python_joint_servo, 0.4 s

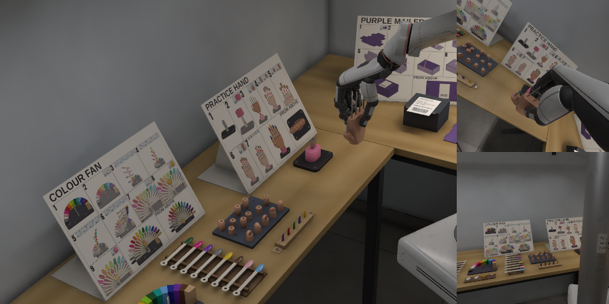R joints 8 -5 124 26 40 -71, 553 24 222, 0 -1 -100, 89 45 0, 20, tips 21 44 176, 30 86 177, 6 84 177, -18 82 173, -40 83 155. Torso joints 461. Base. Camera -850 1164 1200, 76 -40 -51, -49 -87 -6
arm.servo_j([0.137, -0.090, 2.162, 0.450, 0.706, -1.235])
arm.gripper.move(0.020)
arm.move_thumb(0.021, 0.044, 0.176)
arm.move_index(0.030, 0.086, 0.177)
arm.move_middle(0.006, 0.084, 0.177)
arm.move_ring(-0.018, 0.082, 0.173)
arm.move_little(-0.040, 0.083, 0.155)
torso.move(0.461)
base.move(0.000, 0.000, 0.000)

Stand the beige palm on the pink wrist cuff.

arm.servo_j([0.135, -0.091, 2.162, 0.445, 0.706, -1.229])
arm.gripper.move(0.005)
arm.move_thumb(0.020, 0.061, 0.171)
arm.move_index(0.029, 0.076, 0.174)
arm.move_middle(0.006, 0.080, 0.175)
arm.move_ring(-0.018, 0.079, 0.172)
base.move(0.008, -0.052, 0.002)
